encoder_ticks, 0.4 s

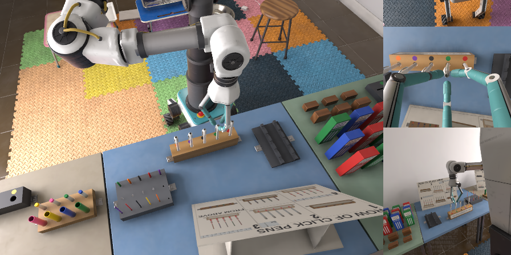R joints 56 47 -73 122 65 -96 19, 470 -171 910, -1 -3 -100, 62 78 -3, 15, tips 0 -14 199, 12 7 200, -12 7 200. Torso joints 446. Camera 827 -406 1556, -50 20 -84, 43 90 -4
2683,2583,1213,3434,2792,960,2262,15,0,-14,199,12,7,200,-12,7,200,446

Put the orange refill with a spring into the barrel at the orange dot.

2705,2635,1247,3419,2837,957,2196,15,0,-14,199,12,7,200,-12,7,200,446
